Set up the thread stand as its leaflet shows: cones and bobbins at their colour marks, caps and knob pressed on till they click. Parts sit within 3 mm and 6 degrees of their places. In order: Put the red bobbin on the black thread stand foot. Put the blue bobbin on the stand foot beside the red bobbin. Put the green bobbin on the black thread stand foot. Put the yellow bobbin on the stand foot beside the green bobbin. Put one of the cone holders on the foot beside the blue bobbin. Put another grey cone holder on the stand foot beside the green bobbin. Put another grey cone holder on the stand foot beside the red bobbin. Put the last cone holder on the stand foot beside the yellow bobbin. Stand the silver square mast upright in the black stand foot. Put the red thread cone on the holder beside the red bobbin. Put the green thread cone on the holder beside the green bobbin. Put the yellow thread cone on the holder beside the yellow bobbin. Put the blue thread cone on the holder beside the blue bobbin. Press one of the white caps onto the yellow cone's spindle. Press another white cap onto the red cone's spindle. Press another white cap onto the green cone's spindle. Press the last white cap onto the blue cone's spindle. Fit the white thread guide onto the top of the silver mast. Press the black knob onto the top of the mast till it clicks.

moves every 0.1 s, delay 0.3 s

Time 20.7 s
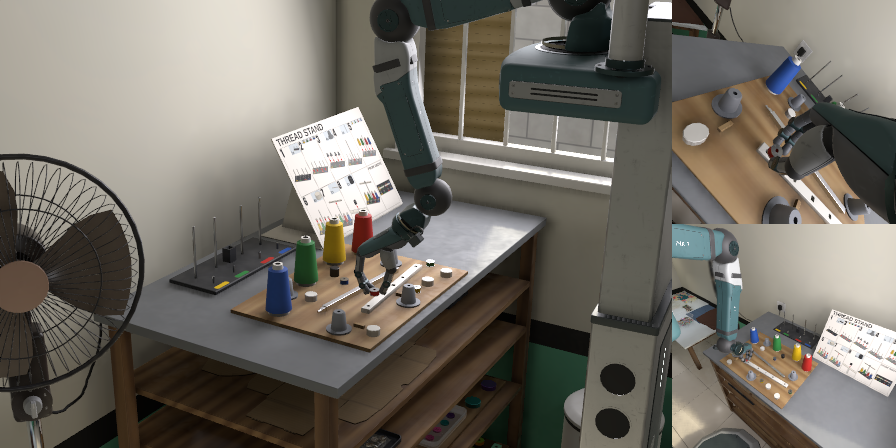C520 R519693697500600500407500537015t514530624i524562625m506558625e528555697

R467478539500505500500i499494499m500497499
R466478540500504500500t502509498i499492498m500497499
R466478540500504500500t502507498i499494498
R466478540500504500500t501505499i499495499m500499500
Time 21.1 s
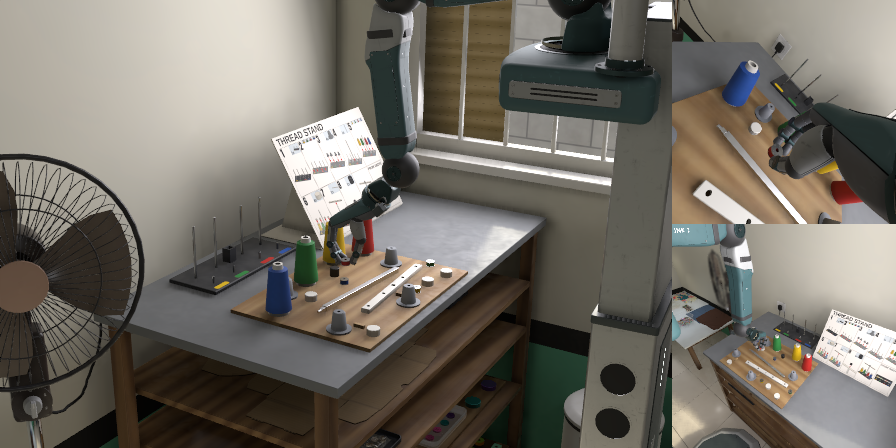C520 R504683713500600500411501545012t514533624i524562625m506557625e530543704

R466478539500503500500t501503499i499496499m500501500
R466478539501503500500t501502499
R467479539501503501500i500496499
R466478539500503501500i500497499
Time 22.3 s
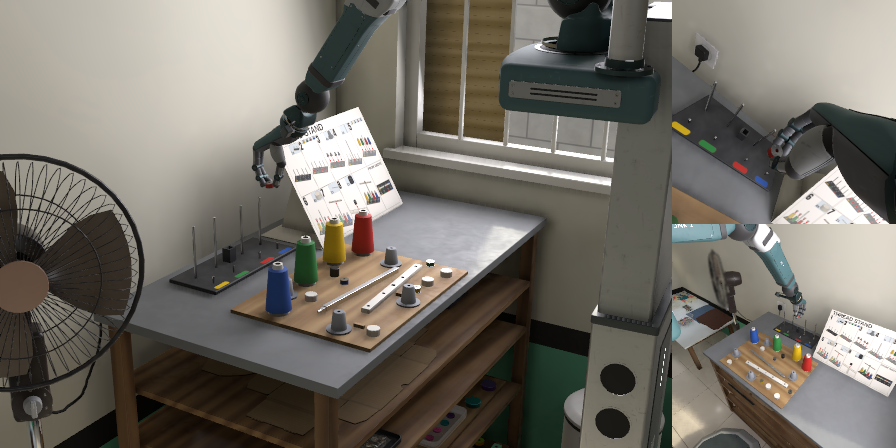C520 R461656761501600499418502557012t514532624i524561626m506556625e536539715

R500500500t501502499
R500500500i499498499
R500503500t501501499e500504500
R500509500t501501500e500509500
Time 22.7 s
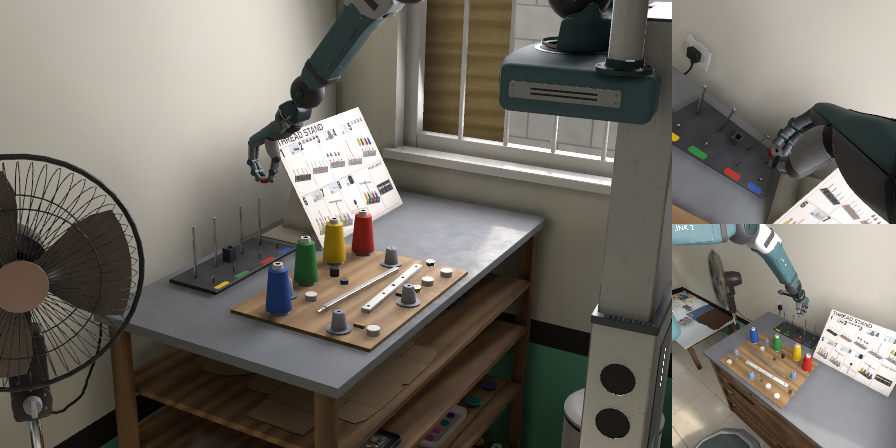C520 R459655764500600500418500557012t514531624i524561626m506556624e536540715

R500515500t501505499i499496499e500516500
R500520500t502509498i499495499m500497499e500521500
R500525500t502510498i499494499e500526500
R500525500e500526500
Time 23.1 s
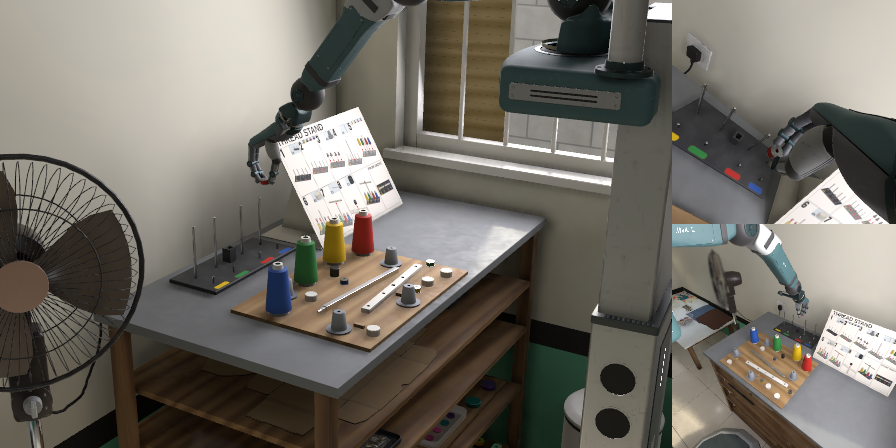C520 R459657764500600500418500557013t515530624i524561625m506557625e536542715

R500521500t501507498i499494498m500499499e500521500
R500519500t501505498i499495498e500519500
R500519500t501504499e500519500
R500520500m500500501e500520500
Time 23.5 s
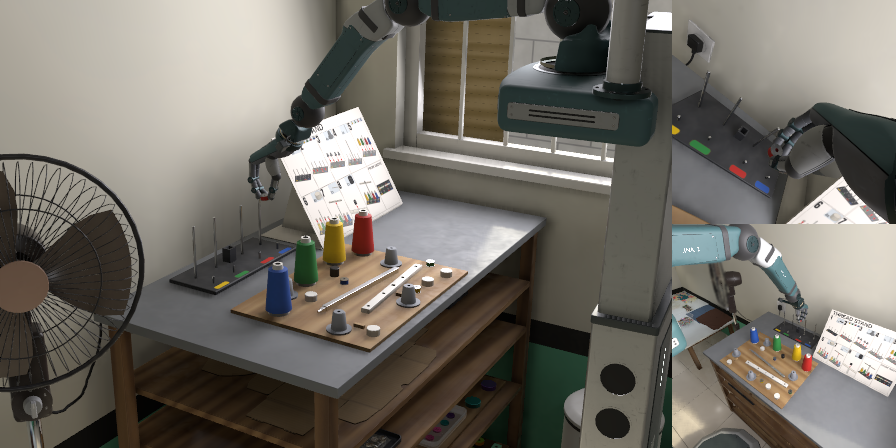C520 R459667764500600500418500557011t515532624i524561626m506556624e536552715

R500520500i500496499m500501501e500520500
R500519500e500519500
R500519500t501504499e500519500
R500519500t501503500e500519500
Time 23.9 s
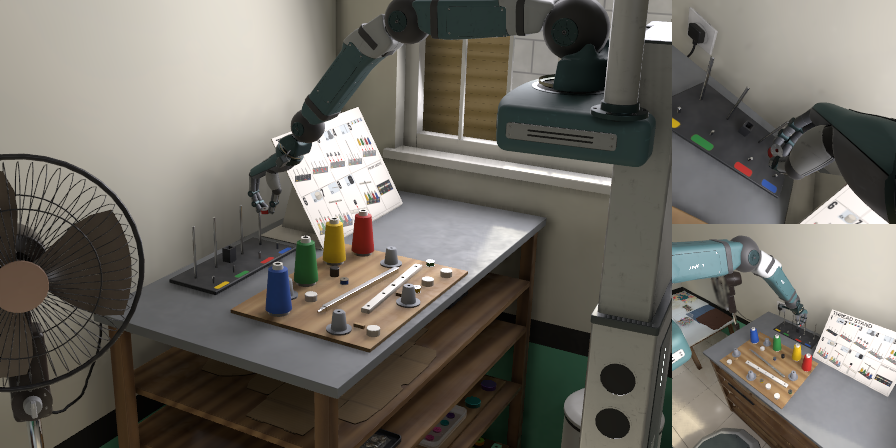C520 R459675764500600500418500557012t515531624i524561625m506556624e536561715

R500519500i499497499e500519500
R500518500t501502499e500518500
R501517500e499516501
R500519500e500519500
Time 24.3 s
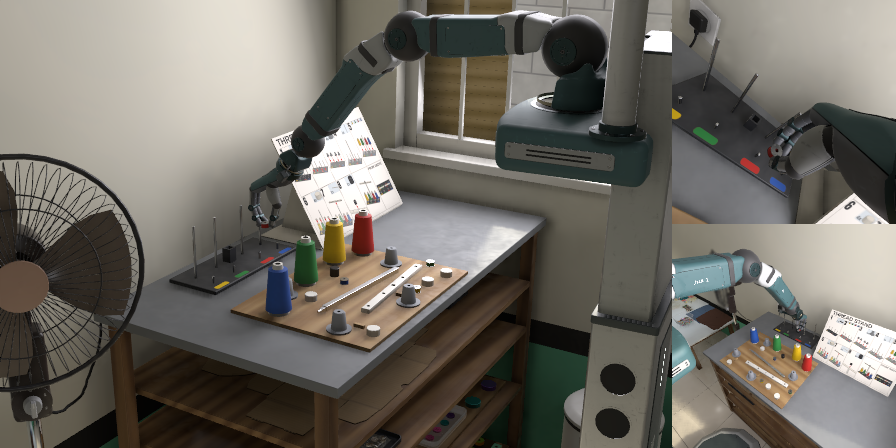C520 R459684764500600500418500557012t515531624i524561626m506557625e536569715

R500519500t501502500e500519500
R500515500t501505499i499496499m500499499e499514500
R500508500t501508499i499495499m500498499e499508501
Rt501507499i499496499
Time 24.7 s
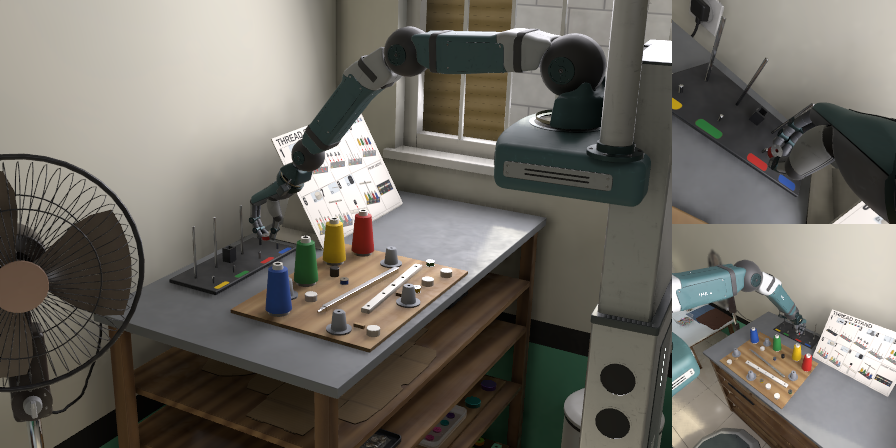C520 R459692764500600500418500557013t515531624i524561625m506557625e536577715

Rt501505499m500499500
Rt501503499i500496499m500501500
Ri500497499
Rt501502499
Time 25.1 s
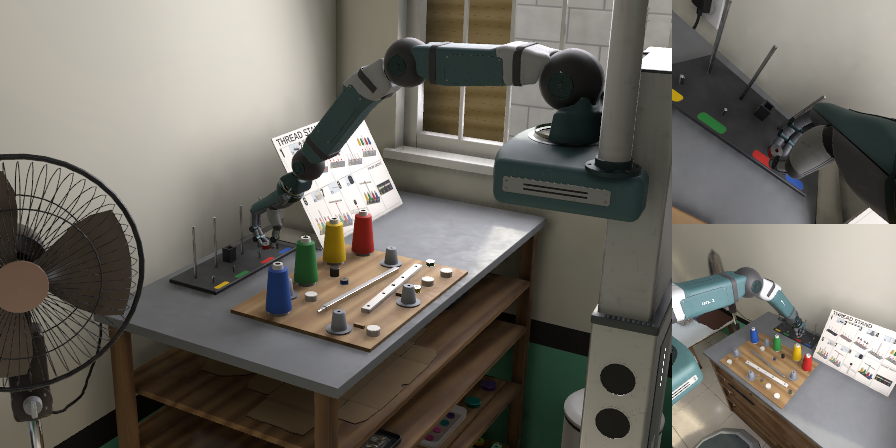C520 R459696764500600500418500557012t514532624i524561626m506556624e536581715

R499498501499501500500i499498499
R498494502499502501500t501502500
R495494505498504502500t501504499i499497499m500499500
R492500508496506503500t502507499i499495499m500498500
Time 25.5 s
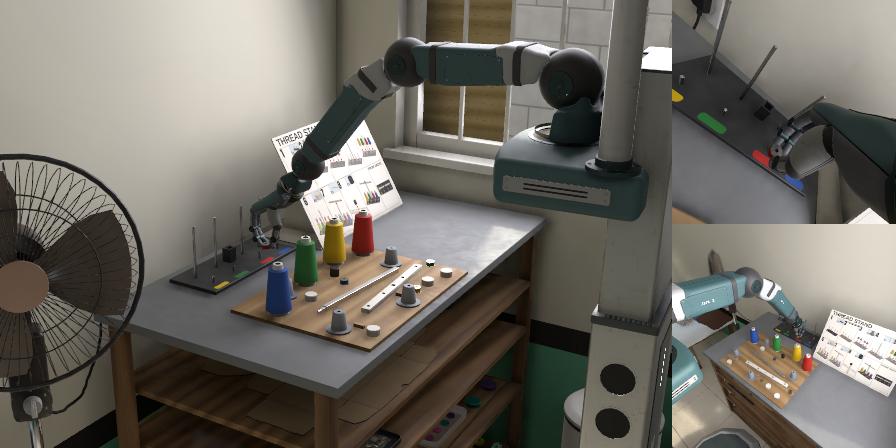C520 R459696764500600500418500557013t514531624i524561626m506557625e536581715

R492506509496507503500
R494510507497505502500t501506499
R497510503499503501500t501504499i500496499m500500499
R499506501500501501500t501503499i500497499
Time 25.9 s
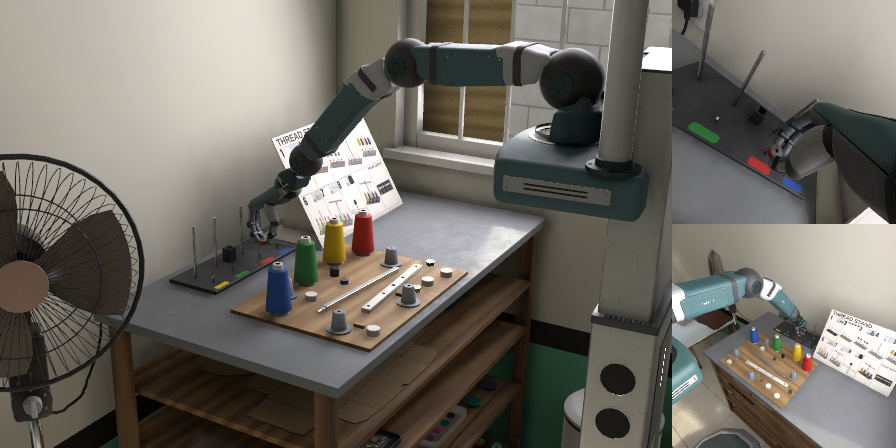C520 R457694766498600497421500562012t515531624i524561625m506556625e537583715

Rt501502499m500501500
hold
Rt501502500
Rt501503500
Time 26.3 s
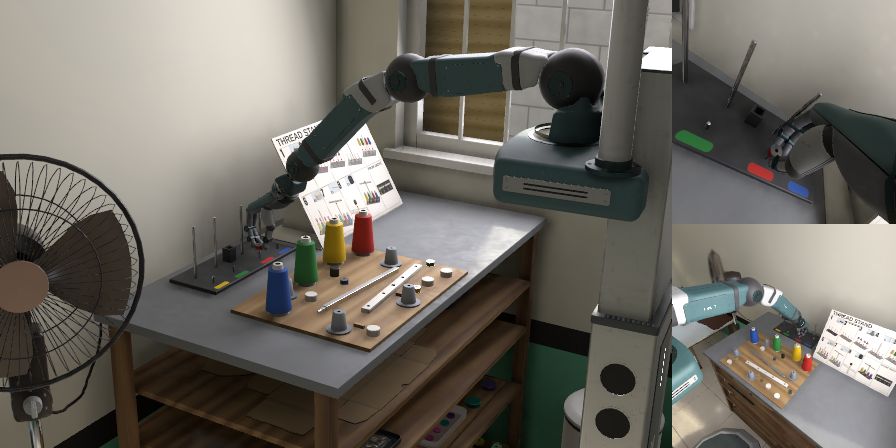C520 R455698768495600494425501566012t515531624i524561626m506556624e537589715

Rt501504499i499497499m500499500
hold
Rt501503499m500500501
R500502500t501502500i500498500
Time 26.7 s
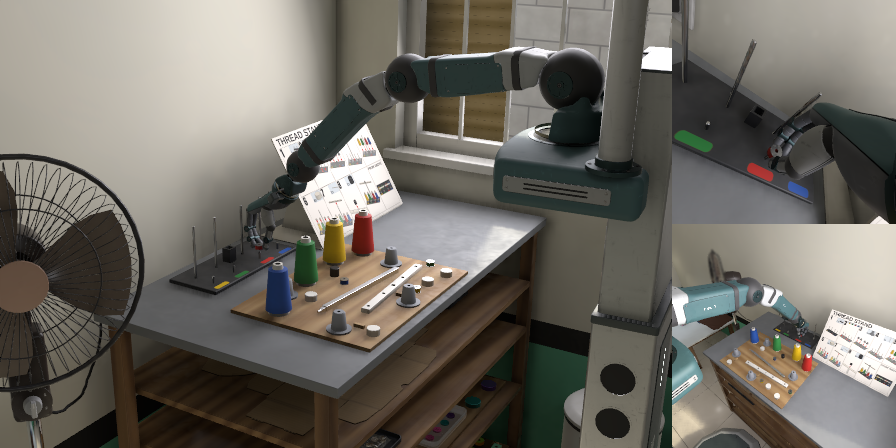C520 R455698768495600494425500566013t515531625i524561626m506557625e537589715

R501506499m500501500
R501509499t501502500
R500509500
R500510500i499498499
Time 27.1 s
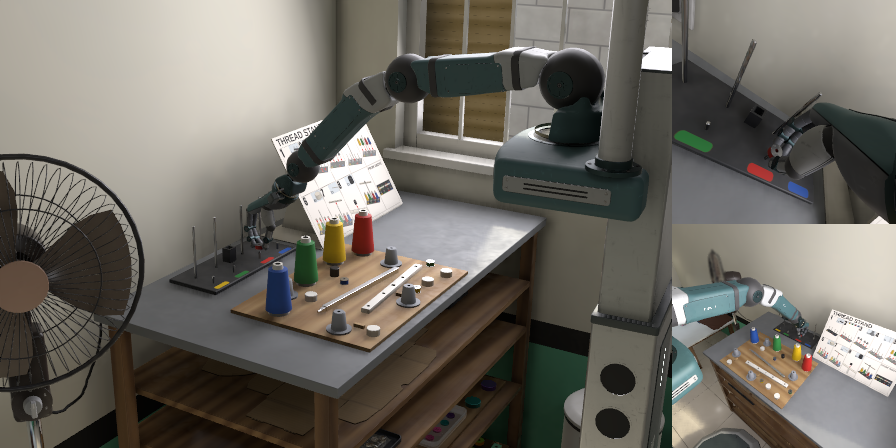C520 R455698768495600494425500566013t515531624i524561626m506557625e537589715

R500509500
R501508500t500501499
hold
R500501500
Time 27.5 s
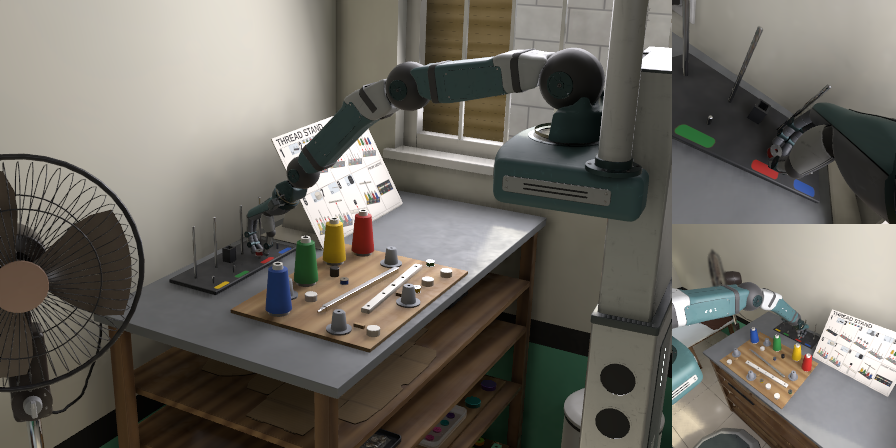C520 R455702768495600494425500566013t515531625i524561626m506557625e538594715

Rt501504499i500497499
Rt501508499i499495499m500498500
Rt501504499i500497499m500499499
Rt500499500i499500500m500501500
